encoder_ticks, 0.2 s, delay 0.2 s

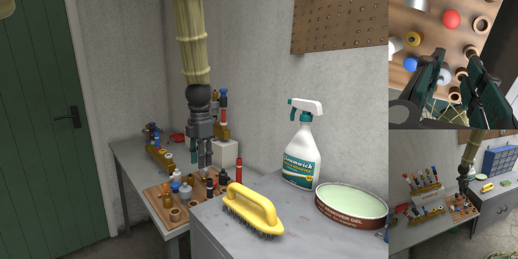R joints 139 17 -8 116 -20 -22 44, 635 -383 153, 0 0 -100, -68 -73 0, 34. Torso joints 728. Camera 15 -543 449, 92 27 -28, 27 -96 -4
3627,2236,1959,3369,1823,1803,2554,34,728

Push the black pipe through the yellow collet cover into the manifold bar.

3613,2262,1922,3390,1805,1846,2530,34,728
